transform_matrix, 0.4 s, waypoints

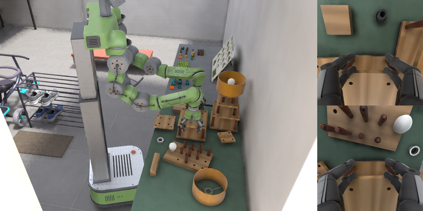R 478 -309 122, 1 1 -100, -93 37 0, 70, tips 18 -43 147, 18 43 146, -18 43 146, -18 -43 147. L 562 -100 125, 1 1 -100, 93 -37 0, 69, tips 18 43 147, 18 -43 147, -18 -43 147, -18 43 147. Base. Camera 48 -1525 1228, 15 79 -59, 98 -18 1
right matrix: -0.368 -0.930 0.006 0.478 -0.930 0.368 0.006 -0.309 -0.007 -0.003 -1.000 0.122; gripper: 0.070; thumb: 0.018 -0.043 0.147; index: 0.018 0.043 0.146; middle: -0.018 0.043 0.146; ring: -0.018 -0.043 0.147
left matrix: 0.372 0.928 0.009 0.562 0.928 -0.372 0.013 -0.100 0.015 0.004 -1.000 0.125; gripper: 0.069; thumb: 0.018 0.043 0.147; index: 0.018 -0.043 0.147; middle: -0.018 -0.043 0.147; ring: -0.018 0.043 0.147
base: 0.000 0.000 0.000

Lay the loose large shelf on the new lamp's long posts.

right matrix: -0.368 -0.930 0.007 0.475 -0.930 0.368 0.010 -0.316 -0.012 -0.003 -1.000 0.123; gripper: 0.052; thumb: 0.018 -0.032 0.147; index: 0.018 0.032 0.146; middle: -0.018 0.032 0.146; ring: -0.018 -0.032 0.147
left matrix: 0.377 0.926 0.008 0.563 0.926 -0.377 0.009 -0.095 0.011 0.004 -1.000 0.126; gripper: 0.070; index: 0.018 -0.043 0.146; middle: -0.018 -0.043 0.146; ring: -0.018 0.041 0.147
